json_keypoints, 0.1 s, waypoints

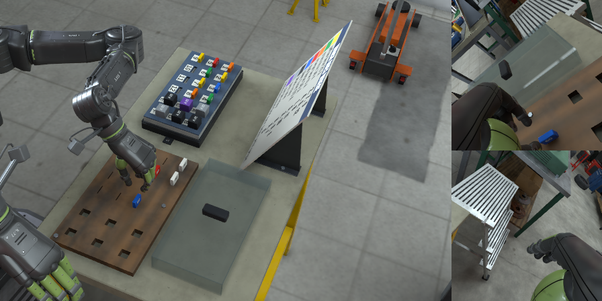R 597 -274 282, 0 0 -100, 100 0 0, 96, tips 15 -12 123, 21 106 124, 4 106 125, -13 107 122, -28 104 102. L 516 105 68, -1 0 -100, -100 -8 1, 12, tips 15 -28 125, 15 -65 125, 6 -44 74, -10 -41 66, -21 -39 60. Camera 1019 -614 1138, -26 63 -73, 89 45 7
{"right": {"points": [597.8, -274.2, 401.7, 539.5, -274.3, 281.9, 655.5, -274.2, 281.6], "thumb": [15.0, -12.1, 123.1], "index": [21.1, 105.6, 124.2], "middle": [4.0, 106.3, 125.3], "ring": [-12.5, 106.7, 121.6], "little": [-28.1, 104.4, 102.2]}, "left": {"points": [517.5, 104.7, 188.0, 500.6, 103.3, 68.2, 532.1, 105.8, 67.8], "thumb": [14.8, -27.8, 124.5], "index": [15.3, -65.3, 125.4], "middle": [6.5, -43.6, 74.2], "ring": [-10.3, -40.7, 65.7], "little": [-21.2, -39.4, 59.6]}}

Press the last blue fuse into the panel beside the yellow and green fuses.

{"right": {"points": [597.4, -274.0, 401.9, 539.1, -274.3, 282.0, 655.1, -274.2, 281.8]}, "left": {"points": [518.0, 99.2, 168.7, 501.5, 97.3, 48.8, 533.1, 99.7, 48.6], "thumb": [15.0, -28.1, 123.5], "index": [15.0, -65.4, 125.3], "middle": [6.4, -43.8, 73.8], "ring": [-10.4, -40.8, 64.4], "little": [-21.8, -40.3, 58.0]}}
